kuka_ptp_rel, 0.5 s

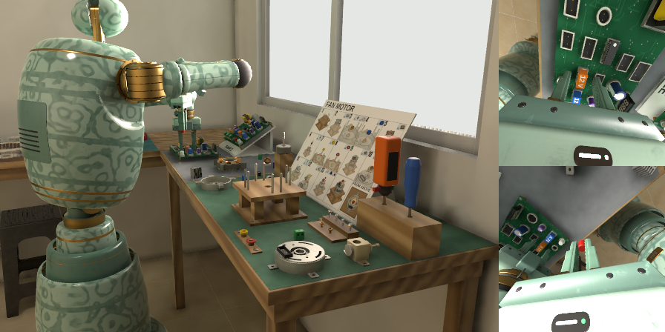R joints 105 18 -88 111 -123 111 117, 417 -20 151, 0 0 -100, -87 -49 0, 13. L joints 84 22 -79 90 110 -115 -17, 527 80 45, 0 0 -100, 86 -51 0, 41. Torso joints 238. Base. Camera -651 -1222 389, 75 62 -24, 63 -77 -1

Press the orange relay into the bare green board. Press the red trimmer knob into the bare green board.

R: PTP_REL {A1 -1.20, A2 -3.58, A3 -1.24, A4 -5.34, A5 -0.92, A6 -1.43, A7 -1.11}
R: GRIP(0.0)
L: PTP_REL {A1 2.59, A2 2.54, A3 0.95, A4 1.85, A5 4.25, A6 -2.55, A7 -3.34}
L: GRIP(40.6)
